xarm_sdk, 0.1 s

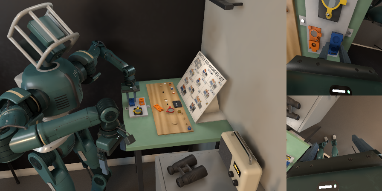R 495 -223 260, 0 0 -100, 0 -100 0, 110. L 202 427 34, 1 1 -100, -85 -53 -1, 31. Base. Camera 871 -718 904, -38 75 -54, 90 43 -4
right.set_servo_cartesian([494.7, -222.9, 260.0, -180.0, 0.0, 0.0])
right.set_gripper_position(850)
left.set_servo_cartesian([201.8, 427.4, 33.7, -179.4, 0.3, -57.9])
left.set_gripper_position(243)
base.move(0.0, 0.0, 0.0)

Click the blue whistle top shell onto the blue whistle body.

right.set_servo_cartesian([494.8, -222.8, 259.9, -180.0, 0.0, 0.0])
left.set_gripper_position(343)
base.move(0.0, 0.2, 0.0)
